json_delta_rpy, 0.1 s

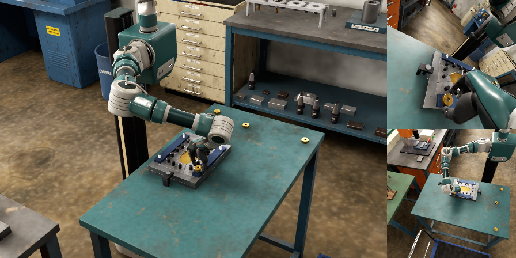R 456 -346 62, 0 1 -100, -90 43 0, 20, tips 15 23 124, 15 71 126, 6 44 71, -10 41 63, -22 40 57. Base. Camera 1051 -1426 993, -42 74 -53, 88 48 -3

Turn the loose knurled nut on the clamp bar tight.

{"arm": {"rotation": {"roll": 0.0, "pitch": -0.1, "yaw": 12.4}}}
